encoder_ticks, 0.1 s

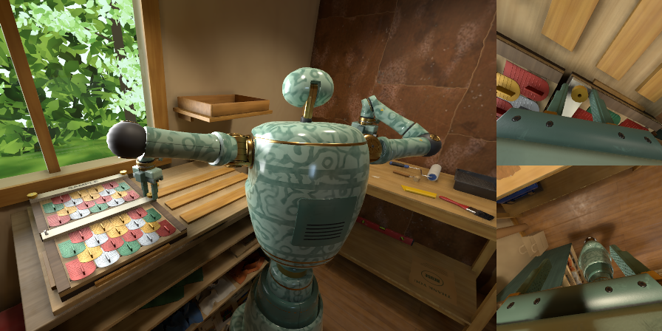R joints 154 91 -117 121 -136 149 -147, 337 -431 240, 0 1 -100, -86 -50 -1, 110. L joints 70 122 -81 121 -108 82 -62, 219 557 79, -2 0 -100, -60 -80 1, 40. Torso joints 288. Base. Camera -611 336 567, 90 -19 -40, -18 -98 6
3802,3079,712,3426,500,3739,374,110,2847,3442,1123,3421,814,2985,1345,40,288,0,0,2048

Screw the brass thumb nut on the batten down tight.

3801,3079,711,3426,501,3737,375,110,2873,3438,1109,3416,806,3002,1647,40,289,0,0,2048
